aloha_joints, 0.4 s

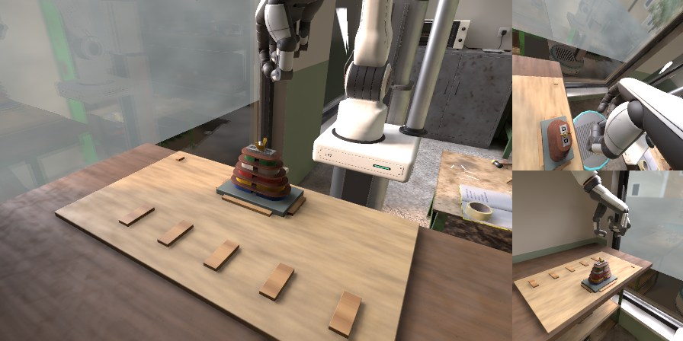R joints -1 13 85 -80 141 80, 507 -94 257, 0 1 -100, -72 -70 0, 17, tips 24 40 154, 24 94 156, 9 62 105, -14 57 94, -30 55 84. Torso joints 459. Base. Camera 1054 184 380, -77 -44 -47, -51 86 1
[-0.023, 0.223, 1.483, -1.396, 2.459, 1.389, 0.12, 0.024, 0.040, 0.154, 0.024, 0.094, 0.156, 0.009, 0.062, 0.105, -0.014, 0.057, 0.094, -0.030, 0.055, 0.084, 0.459, 0.000, 0.000, 0.000]

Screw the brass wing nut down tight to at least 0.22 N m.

done
